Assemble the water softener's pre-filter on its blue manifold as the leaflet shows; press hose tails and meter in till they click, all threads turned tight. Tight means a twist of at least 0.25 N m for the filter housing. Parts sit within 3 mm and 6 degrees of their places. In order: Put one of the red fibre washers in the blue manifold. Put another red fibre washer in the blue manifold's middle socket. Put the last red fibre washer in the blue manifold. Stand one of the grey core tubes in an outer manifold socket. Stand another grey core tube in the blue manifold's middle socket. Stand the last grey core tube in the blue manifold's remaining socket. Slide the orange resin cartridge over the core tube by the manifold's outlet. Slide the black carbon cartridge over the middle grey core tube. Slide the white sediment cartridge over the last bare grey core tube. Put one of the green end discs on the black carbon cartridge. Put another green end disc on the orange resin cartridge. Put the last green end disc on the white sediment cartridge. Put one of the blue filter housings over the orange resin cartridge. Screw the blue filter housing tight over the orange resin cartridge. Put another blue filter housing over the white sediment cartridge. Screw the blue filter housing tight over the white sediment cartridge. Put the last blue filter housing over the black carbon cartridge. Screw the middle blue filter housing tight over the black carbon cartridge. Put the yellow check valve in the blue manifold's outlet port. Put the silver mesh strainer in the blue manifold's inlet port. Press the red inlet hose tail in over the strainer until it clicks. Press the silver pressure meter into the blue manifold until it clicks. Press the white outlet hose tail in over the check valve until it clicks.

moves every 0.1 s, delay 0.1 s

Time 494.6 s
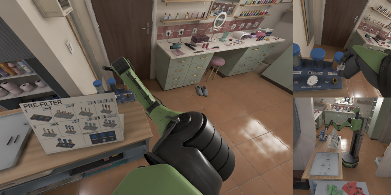C548 R459610381479598505517499598017t514530624i524561625m506562625r490543556e512614325 E451548

R507536495500504503500
R504536503500504503500
R502532505
R500526503499501501500
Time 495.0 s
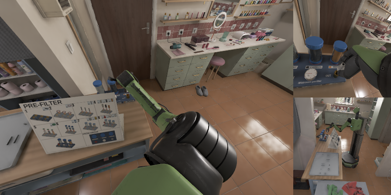C548 R461623381476597506523499597017t514530624i524561625m506562625r490543556e518618320 E451548

R499515501
R500506500
R500501500
hold
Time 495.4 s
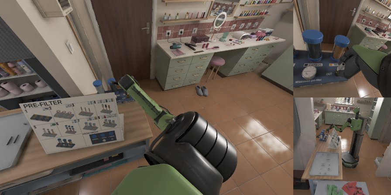C548 R462629381475597505523500597017t514530624i524561625m506562625r490543556e521620318 E451548

Rt504520494
hold
hold
hold
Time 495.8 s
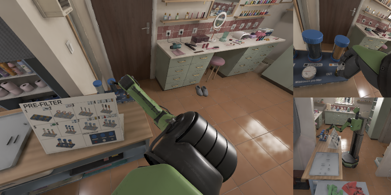C548 R461629381475597505523500597017t515530624i524561625m506562625r490543556e521620318 E451548

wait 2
R500502500502498501500
R500505500504497501500
R500507500503497501500
R500506500
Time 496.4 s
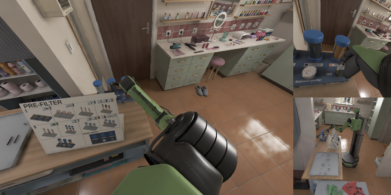C548 R461630381474596508520497598017t515530624i524561625m506562625r490543556e523621316 E451548

R500506500500499500500
R500506500
R500505500
hold
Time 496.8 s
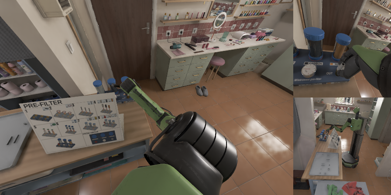C548 R461632381474596508519497598017t516530624i524561625m506562625r490543556e524622316 E451548

hold
R500504500t502524491i498487495m500490496
R500508500500499500500t504535484i497481492m500485493
R500512500t504537482i496480491m500484492
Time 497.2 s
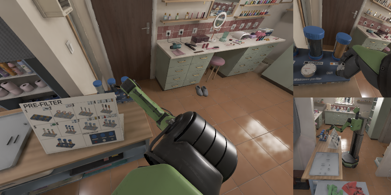C548 R461633382473596508519497598017t516530624i524561625m506561625r490543556e524622315 E451548

R500515500499499499500t504536483m499483492
Ri496479491
R501515501i498480492m499482491
hold
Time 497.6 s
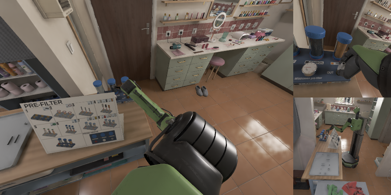C548 R460634382473596509517496598016t515531624i522562625m506562625r490543556e524623316 E451548

hold
R501509501t503533485i498482493m498483492
R500504501498501499500t502526490i499486495m498487494
R500500501t501520493i499488496m499489496
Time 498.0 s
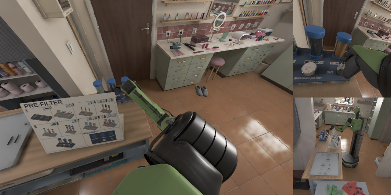C548 R461634382473596509517496598016t516531624i523562625m507563625r490543556e524623316 E451548

R501497501499501500500t501517495i499490497m500491497
R500496501t501514496i498492498m500493498
R500496500t501513496i498493498m499494498
R500496500t501512497i498494498m500495498
